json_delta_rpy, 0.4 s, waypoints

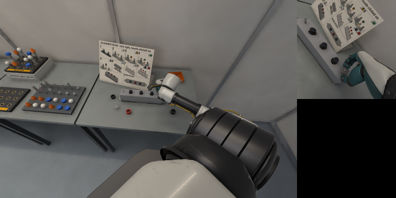R 391 -453 918, -1 -2 -100, 89 -45 0, 27, tips 15 25 124, 24 68 125, 6 68 126, -10 41 60, -22 40 54. Base. Head -41 53. Camera 46 -55 1539, 45 -40 -80, -66 -75 0

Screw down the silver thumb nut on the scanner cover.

{"arm": {"position": {"x": -0.1, "y": 1.3, "z": -0.7}, "rotation": {"roll": 0.9, "pitch": -0.2, "yaw": 37.7}, "grip": 0.28, "thumb": {"thumb_x": 0.1, "thumb_y": -0.7, "thumb_z": 0.1}, "index": {"index_x": 0.0, "index_y": -0.6, "index_z": 0.0}, "middle": {"middle_x": 0.5, "middle_y": 0.4, "middle_z": 0.0}, "ring": {"ring_x": 0.0, "ring_y": -0.8, "ring_z": 5.2}, "little": {"little_x": 0.1, "little_y": -0.1, "little_z": 4.8}}, "base": {"forward": -0.1, "left": 0.0, "turn_left": 0.0}}
